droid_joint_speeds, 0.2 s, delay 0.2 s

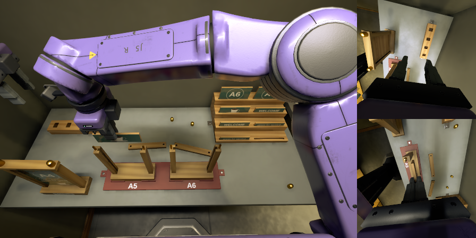R joints 127 -13 76 79 103 93 -35, 359 170 265, 0 0 -100, 100 -1 0, 5. L joints 136 73 59 96 -31 -128 -24, 471 428 302, 0 0 -100, 100 0 0, 46. Torso joints 729. Head -1 54. Camera 123 -1 655, 58 -1 -81, -2 -100 0

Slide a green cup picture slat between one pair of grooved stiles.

[0.02, 0.02, 0.07, 0.20, 0.00, -0.09, 0.18, 1.00, 0.00, 0.00, 0.00, 0.00, 0.00, 0.00, 0.00, 0.51, 0.000, 0.00, 0.00]
